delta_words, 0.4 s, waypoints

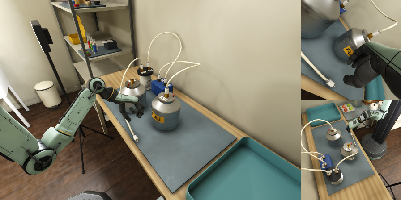R -99 557 579, 24 93 -26, 85 -7 52, 36, tips 19 29 148, 31 83 150, 8 84 150, -13 49 80. Base. Camera 712, -1 61 79, 100 2 0

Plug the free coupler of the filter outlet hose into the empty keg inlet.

R right 3 down 87 near 36 tipaway 9 cw 3 tipleft 10 open 1t500500500i500501500m500501500r500500499 B500500500
